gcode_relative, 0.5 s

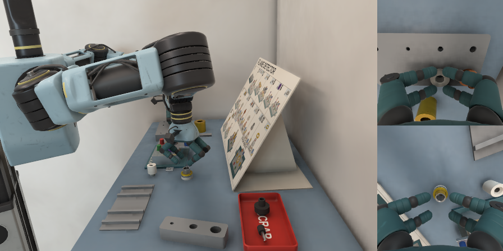R 394 -123 43, 0 0 -100, -64 77 0, 28, tips 19 -22 109, 19 22 109, -19 22 109, -19 -22 109. L 535 298 25, 0 0 -100, 44 90 0, 7, tips 18 11 110, 19 -12 110, -19 -13 110, -19 12 109. Base. Camera 82 -861 423, 39 87 -31, 90 -43 -8

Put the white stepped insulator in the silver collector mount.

T1 G91 G1 X0.0 Y0.0 Z0.0 A0.0 B0.0 C0.0 S27.9
T2 G91 G1 X-3.1 Y-6.9 Z16.7 A0.0 B0.0 C0.0 S0.0
T2 M100 (thumb) 0.0 -3.2 -1.0
T2 M100 (index) 0.0 3.7 -2.1
T2 M100 (middle) 0.0 3.2 -2.0
T2 M100 (ring) 0.0 -2.9 -1.4
